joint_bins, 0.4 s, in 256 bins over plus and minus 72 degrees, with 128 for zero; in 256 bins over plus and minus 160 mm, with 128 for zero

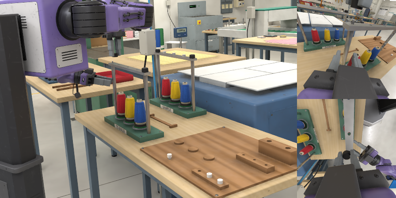R joints 88 0 99 65 -55 -119 -149, 530 71 308, 0 0 -100, -96 29 0, 25. L joints 37 61 107 106 9 -15 -127, 508 105 178, 51 -83 -22, -85 -53 0, 38. Torso joints 838. Base. Camera -784 -1088 534, 77 58 -25, 59 -81 -6

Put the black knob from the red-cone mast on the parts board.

129 141 123 137 129 133 151 0 90 115 157 150 118 161 100 102 126 128 128 128
